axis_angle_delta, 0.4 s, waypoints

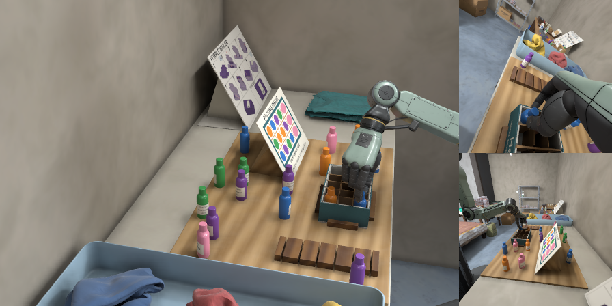R 482 -144 104, 4 3 -100, 83 56 6, 7, tips 19 38 148, 21 75 150, 8 54 75, -13 51 67. Base. Camera 1314 937 908, -35 -82 -46, -92 39 0

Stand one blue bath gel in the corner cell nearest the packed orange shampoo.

position: 0.0 0.0 0.0; gripper: 1.6; thumb: 0.0 -0.6 0.0; index: -0.1 0.5 0.0; middle: 0.0 0.0 0.2; ring: 0.0 -0.2 0.6
base: 0.0 0.0 0.0
